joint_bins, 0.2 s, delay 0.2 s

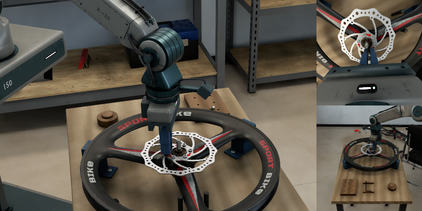R joints 24 59 16 63 -15 60 -23, 696 -188 109, 1 0 -100, 25 -97 0, 6. Torso joints 556. Camera 1099 -1018 745, -39 77 -50, 90 42 -5

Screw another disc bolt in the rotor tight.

136 129 143 129 113 128 63 38 128
